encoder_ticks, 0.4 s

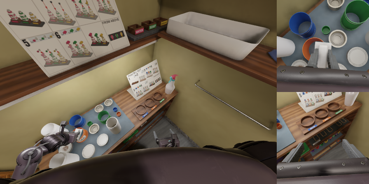R joints -23 54 -71 122 66 -24 26, 267 -194 978, 78 1 -62, 1 -100 0, 104. L joints -38 27 26 110 -44 -38 31, 343 413 946, 45 1 -89, -19 -97 -11, 23. Torso joints 945. Base. Head -7 53. Camera 125 -8 1648, 60 -7 -80, -12 -99 0
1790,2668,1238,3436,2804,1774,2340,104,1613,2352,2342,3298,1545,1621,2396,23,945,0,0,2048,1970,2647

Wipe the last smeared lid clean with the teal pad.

1791,2668,1238,3436,2804,1773,2340,104,1606,2473,2400,3210,1401,1754,2319,17,945,0,0,2048,1970,2647
